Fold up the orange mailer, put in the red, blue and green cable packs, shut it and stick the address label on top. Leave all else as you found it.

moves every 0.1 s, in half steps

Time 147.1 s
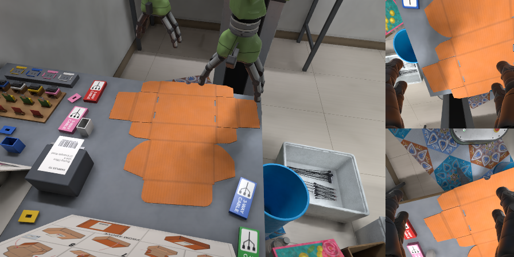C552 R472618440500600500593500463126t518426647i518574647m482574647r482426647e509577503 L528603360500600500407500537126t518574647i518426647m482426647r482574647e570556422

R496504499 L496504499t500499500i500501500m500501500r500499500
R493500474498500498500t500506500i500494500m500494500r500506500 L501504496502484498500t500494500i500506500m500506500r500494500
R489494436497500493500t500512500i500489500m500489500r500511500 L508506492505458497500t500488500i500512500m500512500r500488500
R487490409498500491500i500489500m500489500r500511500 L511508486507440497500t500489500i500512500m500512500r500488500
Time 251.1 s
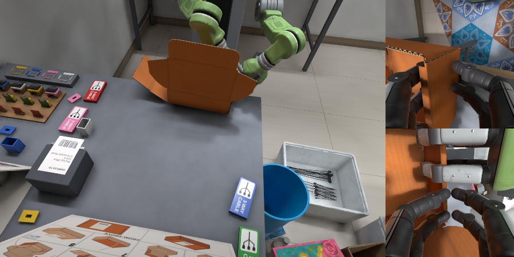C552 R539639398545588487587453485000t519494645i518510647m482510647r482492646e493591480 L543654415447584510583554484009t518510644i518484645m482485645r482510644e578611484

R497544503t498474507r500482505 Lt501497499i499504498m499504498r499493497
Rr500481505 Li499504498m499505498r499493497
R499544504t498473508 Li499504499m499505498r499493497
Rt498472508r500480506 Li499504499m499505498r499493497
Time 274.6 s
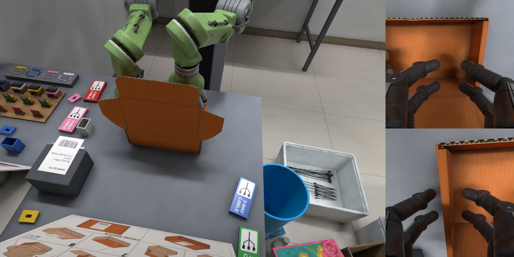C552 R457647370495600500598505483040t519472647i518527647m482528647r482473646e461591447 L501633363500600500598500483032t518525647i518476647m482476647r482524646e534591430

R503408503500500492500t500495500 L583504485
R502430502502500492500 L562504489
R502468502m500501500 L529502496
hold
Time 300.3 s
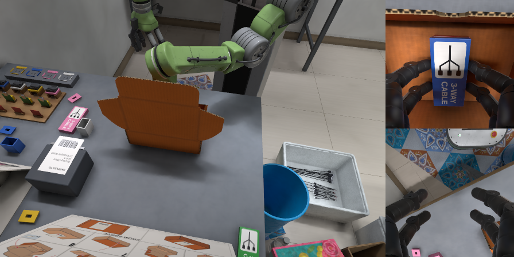C552 R461631437500600500582500443061t519462646i518539647m482539646r482462646e506589496 L485654366500600500599500486049t518532647i518467647m482467647r482532646e547607409

Lt500507500r500507500
Lt500505500i500496500m500496500r500505500
hold
L502486500
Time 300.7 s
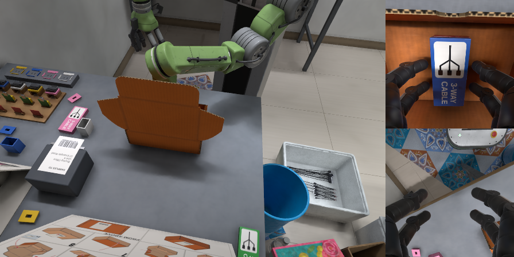C552 R461631437500600500582500443061t519462646i518539647m482539646r482462646e506589496 L485654366500600500599500486061t518538646i518461647m482462647r482538646e547607409

L502460500
L500430500
L500408502
L500418502
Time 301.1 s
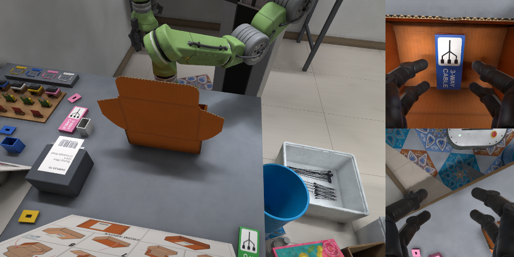C552 R461631437500600500582500443061t519462646i518539647m482539646r482462646e506589496 L485640366500600500599500486061t518538646i518462647m482462647r482538646e545602408

L500456502
hold
Re500502500 Le502488500
hold
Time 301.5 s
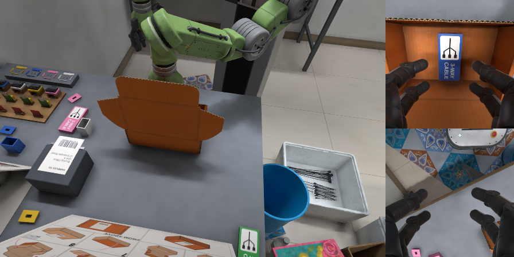C552 R461631437500600500582500443061t519462646i518539647m482539646r482462646e506589496 L485635366500600500599500486061t518538646i518462647m482462647r482538646e545598407

L502502500
hold
L527500498498500500500t500499500i500501500m500501500r500499500
L571502493496502501500
